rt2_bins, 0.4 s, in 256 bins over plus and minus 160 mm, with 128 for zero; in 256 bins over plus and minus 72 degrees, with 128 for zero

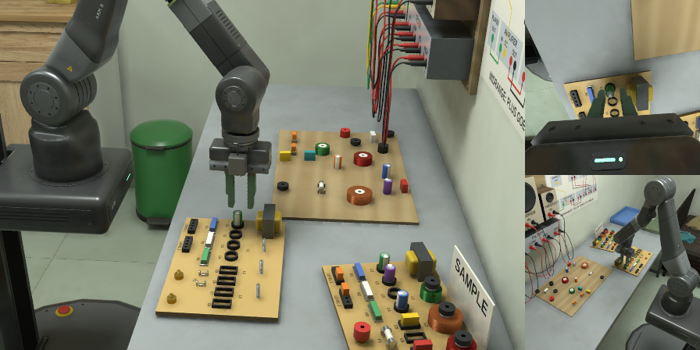R 448 -149 67, 0 0 -100, 100 -7 0, 27. Base. Camera 565 -1333 735, -6 89 -46, 100 7 1

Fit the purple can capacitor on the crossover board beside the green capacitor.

0 193 162 142 143 128 131 193 128 128 128
